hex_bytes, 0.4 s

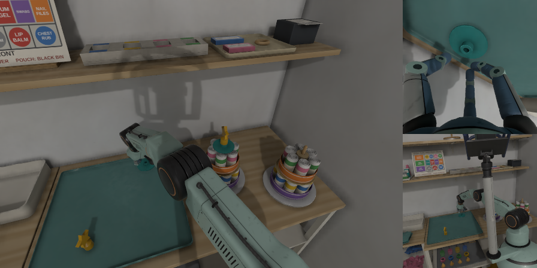R -298 664 643, -19 89 41, -91 0 -41, 29, tips 0 -47 147, 9 5 147, -8 5 147. Base. Camera 730, 0 63 78, 100 0 0

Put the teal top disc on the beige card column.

89E801914800800800CC0800800800800800800800800800800800800
